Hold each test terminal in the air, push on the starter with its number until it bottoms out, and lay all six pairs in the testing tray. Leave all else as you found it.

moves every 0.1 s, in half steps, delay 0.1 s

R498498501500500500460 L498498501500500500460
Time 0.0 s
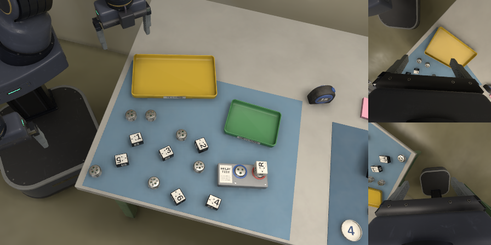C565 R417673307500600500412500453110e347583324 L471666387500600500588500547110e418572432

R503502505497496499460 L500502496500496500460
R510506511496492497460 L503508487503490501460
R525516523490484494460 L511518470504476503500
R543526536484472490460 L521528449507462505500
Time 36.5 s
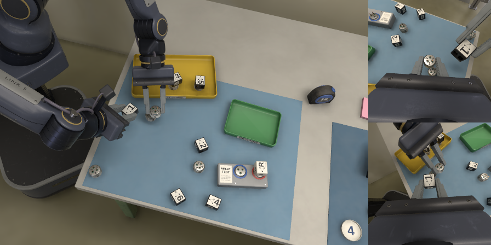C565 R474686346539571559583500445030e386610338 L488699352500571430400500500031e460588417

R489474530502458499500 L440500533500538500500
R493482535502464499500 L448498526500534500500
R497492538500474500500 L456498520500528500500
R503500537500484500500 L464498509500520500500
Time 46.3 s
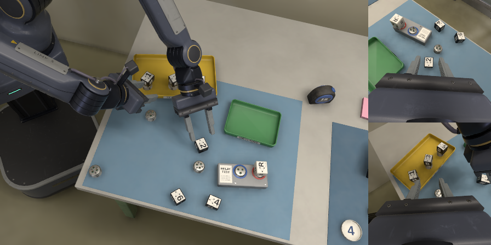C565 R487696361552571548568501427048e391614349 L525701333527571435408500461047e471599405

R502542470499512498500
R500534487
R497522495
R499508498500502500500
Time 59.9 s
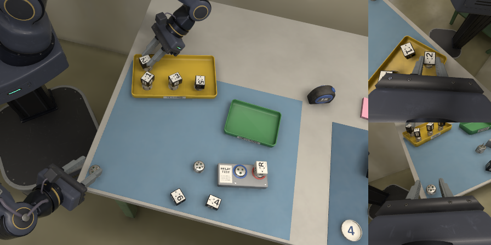C565 R451703311546554570583500445048e375623309 L482706400437571468454500589029e472601422

hold
hold
R498500501 L498498501
hold
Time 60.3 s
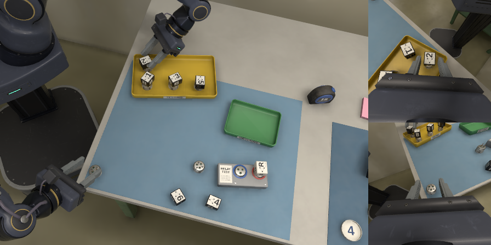C565 R451703311546554570583500445048e375623308 L482706400438571467454500589043e472601422

hold
R498498501
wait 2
L498486501500500500505
L498470496500502500500
L501450479502510495500
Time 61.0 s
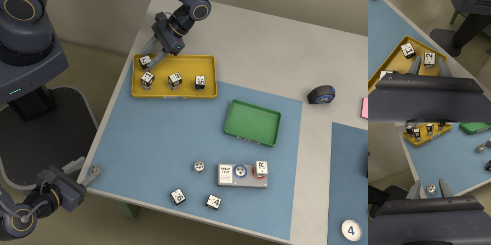C565 R451703311546554570583500445048e375623308 L482704400437571468454500589046e470600422

L505442457504520491500
L514450430506530486500
L519468414506538481500
L520482402505542479500
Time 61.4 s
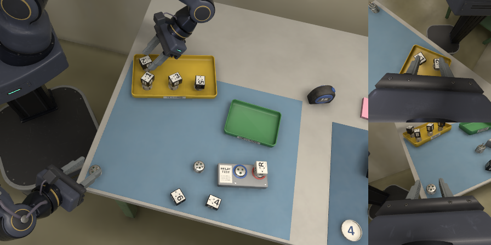C565 R451703311546554570583500445048e375623308 L485694387440578483472500596048e467594414

L521492400503542479500
L522500397502542477500
L523502399499544476500
L521500400497542477500
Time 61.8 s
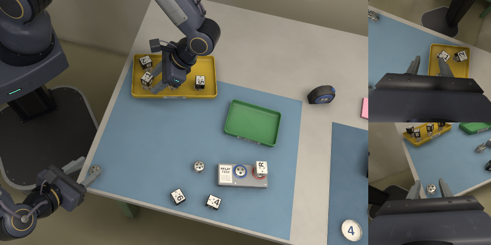C565 R451703311546554570583500445048e375623308 L490694366450587501503500600048e468596402

L523500396497544477500
L524500398495542478500
L525500395494544479500
L523500396491542478500e506532436
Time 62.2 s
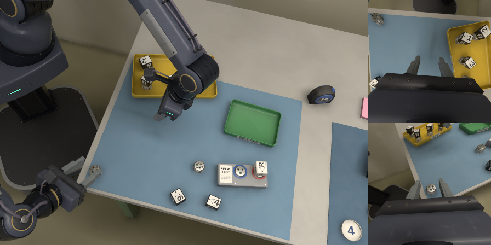C565 R451703311546554570583500445048e375623308 L496694344467594512534500594048e469601388

L523500394489542479500
L524500393487542480500
L525502391486544480500
L523506396486542482500
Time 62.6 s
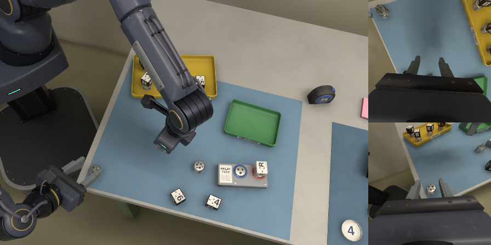C565 R451703311546554570583500445048e375623308 L502695322484598512561500579048e469608375

L522510397485540483500
L518516408486536485500
L516522422487530488500
L513526437488524490500
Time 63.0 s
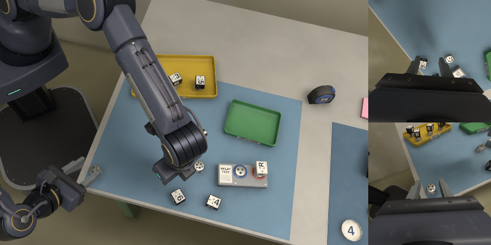C565 R451703311546554570583500445048e375623308 L506698302496600505579500561048e468618363

L510524453490518494500
L505514470493512495500
L503508483495508498500
L499502494497504499500
